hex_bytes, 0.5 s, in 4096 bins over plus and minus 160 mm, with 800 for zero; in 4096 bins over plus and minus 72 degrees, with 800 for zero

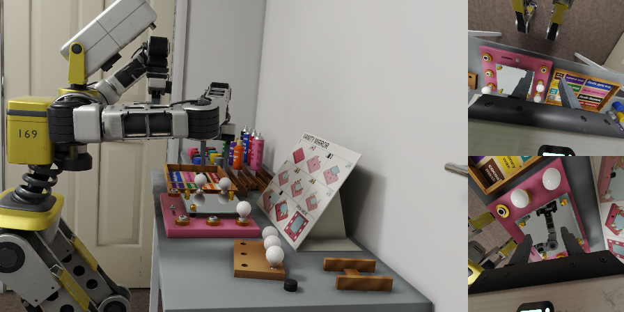R -37 274 1340, 0 100 0, 100 0 -4, 57. L -228 157 1374, 0 100 0, -21 0 98, 52. Base. Camera 430, 2 18 98, 100 -8 0

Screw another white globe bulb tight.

307AFE8948048056537A480080080080080080087A800800800
